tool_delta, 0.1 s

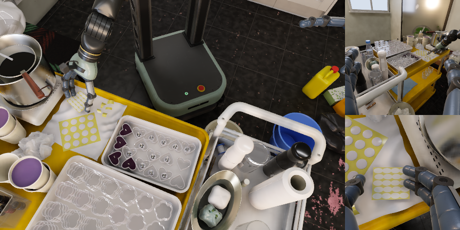R -283 692 405, -45 80 -40, -76 -10 65, 58, tips 0 -67 145, 12 8 147, -12 8 147. L 389 435 413, -88 7 -47, -47 1 88, 126, tips 0 75 145, 12 -74 147, -12 -74 147. Camera 1523, 4 90 44, 100 -5 0

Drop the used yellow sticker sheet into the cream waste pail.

R493499509501501500501t500500500i500500500m500500500 L500500500
